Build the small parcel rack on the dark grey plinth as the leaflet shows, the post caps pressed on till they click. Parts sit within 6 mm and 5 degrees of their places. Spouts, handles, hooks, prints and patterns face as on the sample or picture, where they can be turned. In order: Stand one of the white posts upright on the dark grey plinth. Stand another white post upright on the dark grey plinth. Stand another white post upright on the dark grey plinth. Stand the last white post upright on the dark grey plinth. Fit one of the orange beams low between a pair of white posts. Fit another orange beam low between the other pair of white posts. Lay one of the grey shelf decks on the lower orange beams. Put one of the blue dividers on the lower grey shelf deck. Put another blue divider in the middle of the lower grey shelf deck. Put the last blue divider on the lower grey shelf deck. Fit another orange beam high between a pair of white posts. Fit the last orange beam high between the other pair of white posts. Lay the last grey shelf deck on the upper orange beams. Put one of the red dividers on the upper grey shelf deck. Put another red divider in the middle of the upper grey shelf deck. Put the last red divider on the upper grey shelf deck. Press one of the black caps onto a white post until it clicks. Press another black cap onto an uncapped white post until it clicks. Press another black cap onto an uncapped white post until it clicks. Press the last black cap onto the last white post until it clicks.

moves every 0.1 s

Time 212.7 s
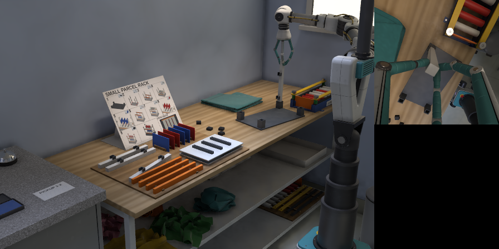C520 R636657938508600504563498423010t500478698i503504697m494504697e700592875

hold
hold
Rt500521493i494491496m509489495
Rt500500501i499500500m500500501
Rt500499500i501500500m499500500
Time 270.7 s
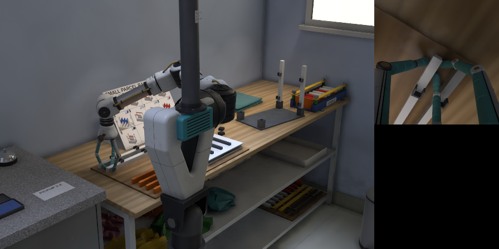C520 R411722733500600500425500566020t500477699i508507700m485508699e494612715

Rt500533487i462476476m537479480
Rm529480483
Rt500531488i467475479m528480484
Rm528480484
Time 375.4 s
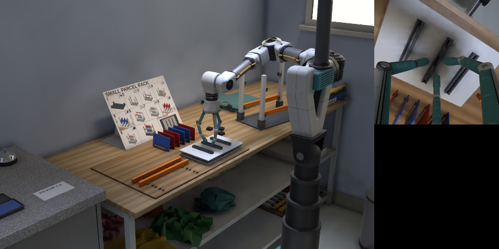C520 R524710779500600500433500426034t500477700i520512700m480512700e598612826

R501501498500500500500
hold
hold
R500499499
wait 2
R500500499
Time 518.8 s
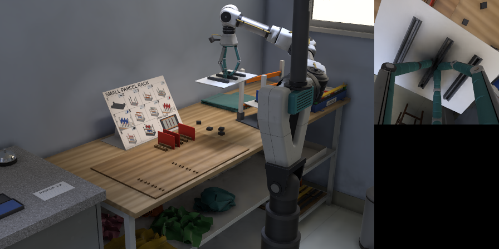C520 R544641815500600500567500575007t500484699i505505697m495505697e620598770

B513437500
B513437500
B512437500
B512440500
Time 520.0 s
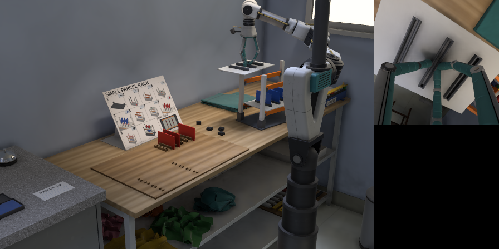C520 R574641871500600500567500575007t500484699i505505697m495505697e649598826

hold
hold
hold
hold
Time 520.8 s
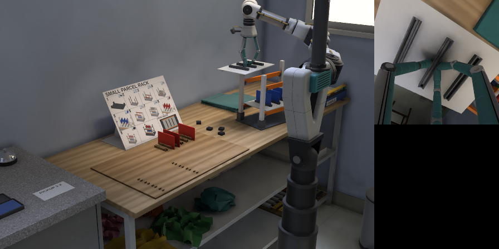C520 R574641871500600500567500574007t500484699i505505697m495505697e649598827

hold
R500496498
R500491498
R501484498
R505475501e497487498
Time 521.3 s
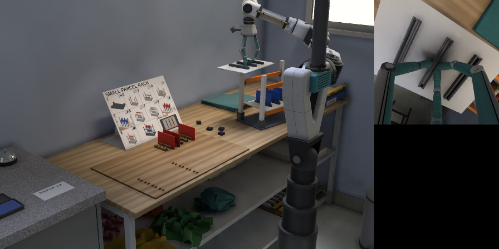C520 R574638871500600500567500575007t500484699i505505697m495505697e649597826

R512469505500501500500e500478496
R526471515500503500500e507480495
R539476524500505501500e514488495
R550486532500507501500e516495497
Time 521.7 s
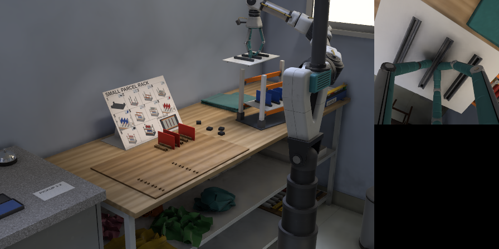C520 R583630877499600500569501572007t500484699i505504697m495504697e651591825

R554493536500507501500
R556501537501507500500
R555507536501506500500
R554516534501506500500
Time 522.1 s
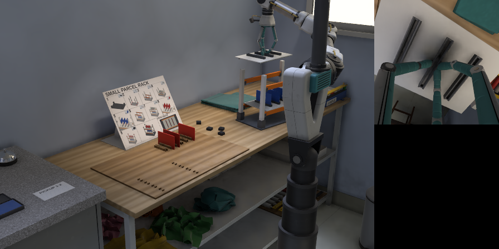C520 R602631891499600500575501566007t500484699i505504697m495504697e657592824

R550523532500506500500t500530489i476484486m524484487
R540533525500505500500
R529541518501504500500e512515500
R517548509e514516499
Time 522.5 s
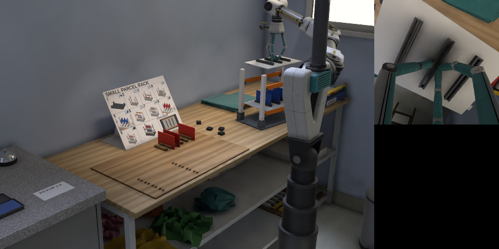C520 R615644900498600500579501562007t500486699i504507697m496507697e662597824

R508550502
R502541498
R499529497500500500500i477481486m523481486
R499514497
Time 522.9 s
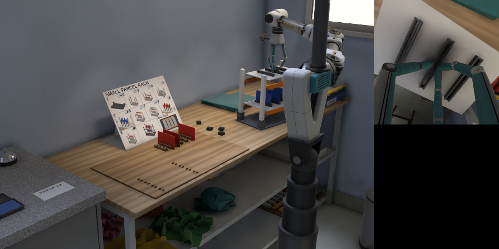C520 R616658900499600500579501562007t500486699i504507697m496506697e667602823

hold
hold
hold
R500498497498500500500
R499499496497500499500
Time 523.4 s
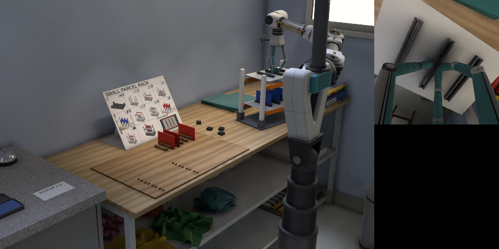C520 R616659900499600500579501562007t500486699i504507697m496506697e667603823

R499501497495500498500
R499503497495500496500
R500504498
R500504498
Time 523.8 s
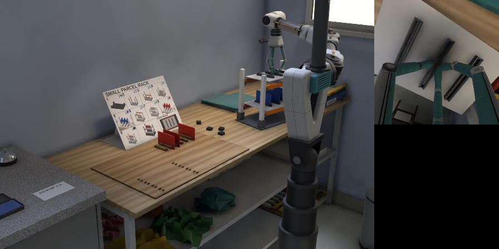C520 R616660900502600494579502561007t500486699i504507697m496506697e662602825

R500502499
R499500500i477480486
R497499501
R496499501501500501500
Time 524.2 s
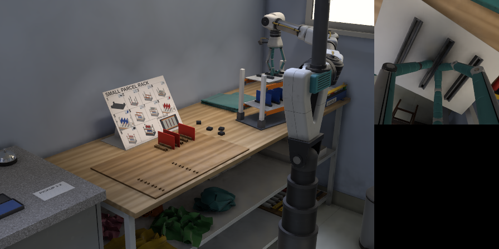C520 R615662900502600494579502561007t500486699i504506697m496506697e660602825

R498500500502500502500
R500500498504499503500
R502501496504500503500
R503501494504500503500
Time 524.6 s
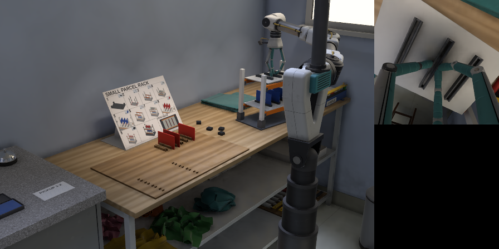C520 R615662901500600497579502562007t500486699i504506697m496506697e663603824

R503500494
R503500494502500502500
R501500496
R501500497
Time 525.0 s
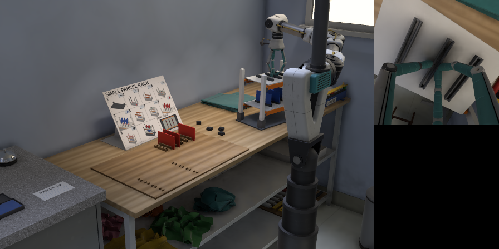C520 R615664900498600500579502562007t500486699i504506697m496506697e668605823

hold
Rt500528489i478479486m523480486
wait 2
Rt500514495i488489494m512490494
Rt500501500i499500500m500500501
R500497498t500499500i501500500m499500500
Rt500499500i501501500m499501500
R500496498t500499499i501500499m499500499
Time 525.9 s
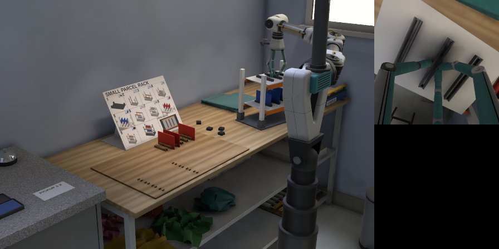C520 R615664900497600500579502562011t500483700i505508698m494508698e668605823

Rt500498500i502501500m498501500
R500495497t500492500i512505501m489504501
R500495498i513504501m488504501
R500495498t500497500i510502501m490503501
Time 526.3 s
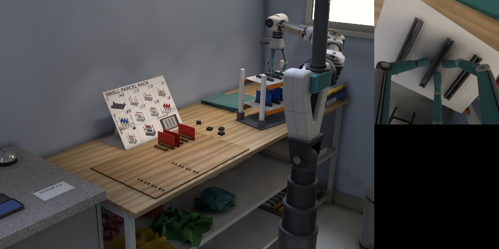C520 R615663900497600500579502562029t500475699i516512698m485511698e668604823

R500495498t500501500m496501501
Ri502500501m498500501
hold
hold
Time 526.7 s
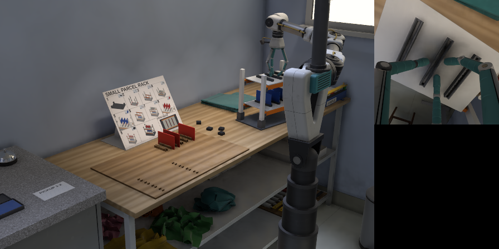C520 R615662900497600500579502562034t500476699i520512699m480512699e668604823

R500491498t500502500i498499500m502498500
R499482497t500503499i495497499m505497499
R493467493t500516495i480488493m520489493
R484457487500499499500t500503500i498499500m501499500
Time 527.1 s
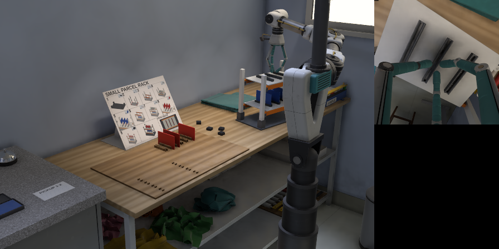C520 R614655899497600500579502562007t500487696i507504696m493505696e667603823

R470455479t500508498i490494497m510494497e484483502
R457461470500498499500t500494503i509505504m491505504e483483502
R447473464500498500500
R443485461500497500500
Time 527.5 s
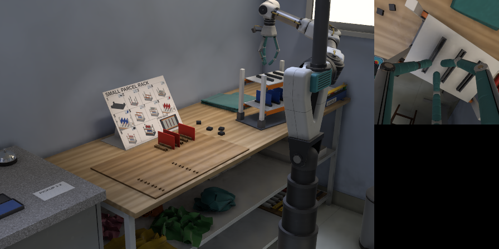C520 R600644890498600500577502563022t500482699i515509700m485509699e662598824

R440496460500497500500
R440503460500497500500
R440508459500497500500e475498505
R441512460e474496504
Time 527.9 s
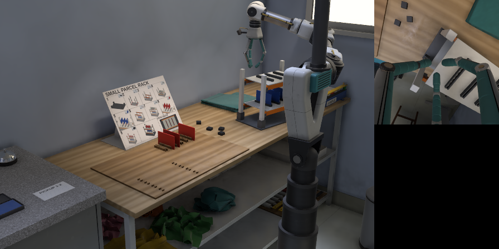C520 R580645877499600500575501566024t500481700i516509700m484509700e655597825

R442515460499498500500
R442517461499498500500
R443520461500497500500
R443521461500497500500
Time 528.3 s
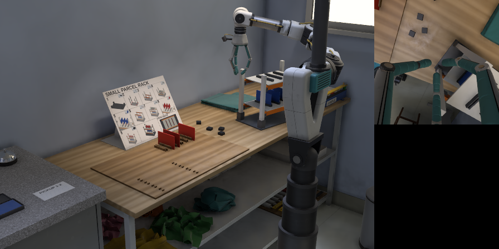C520 R560651864499600500573501568024t500481700i516509700m484509700e644596827

R443523461500497500500
R444525462e462504500
R444527463500498500500
R445528463500498500500
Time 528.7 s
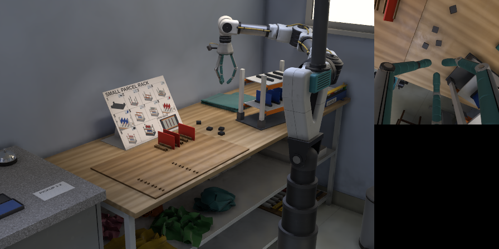C520 R541660852500600500571500570024t500481700i516509700m484509700e631597827

R446529463500497500500
R446530464
R447533464500497501500e455511492
R448535464
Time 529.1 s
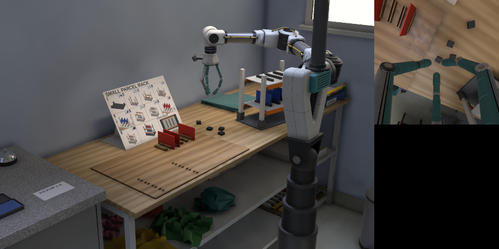C520 R522671840500600500569500572024t500481700i516509700m484509700e615600825

R449536465501498501500
R451539466501498500500
R452541468501498500500
R455545469500498500500
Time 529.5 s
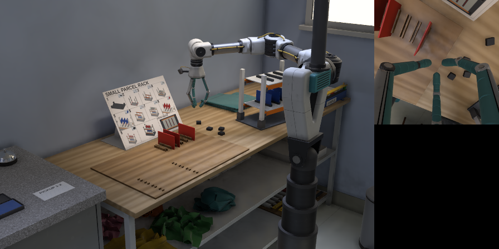C520 R506685830501600500568499574024t500481700i516509700m484509700e599606820

R462548473500498500500e461526481
R470549478e469526483
R481541486e478521487
R491530493
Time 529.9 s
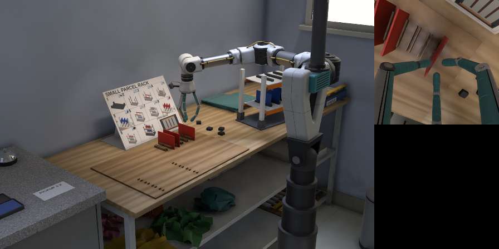C520 R496701823501600500567499575024t500481700i516509700m484509700e587614814

R497516497
hold
hold
hold
hold
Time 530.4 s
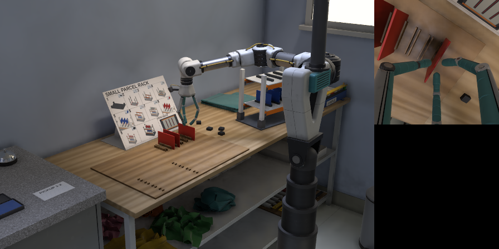C520 R495704823501600500567500575024t500481700i516509700m484509700e586616813

hold
hold
hold
R501499499
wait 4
R500500500
R501502501501500501500
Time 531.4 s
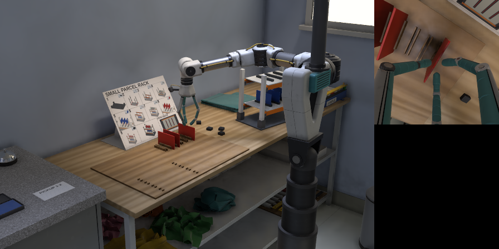C520 R496704823501600500567500575024t500481700i516509700m484509700e586616814

R501504500
R501505499
R500505499
R500506499
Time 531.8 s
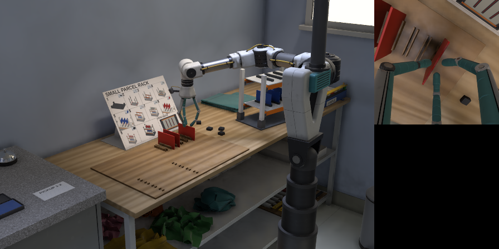C520 R496706824500600501567500575024t500481700i516509700m484509700e587617814

R500506499
R500506498
R500504498
R500503498
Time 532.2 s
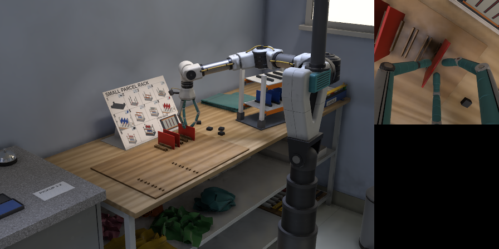C520 R495709824500600501567500575024t500481700i516509700m484509700e586619814

hold
hold
hold
Rt500503500i497498500m503498500
R501499499t500505500i495497500m505497500
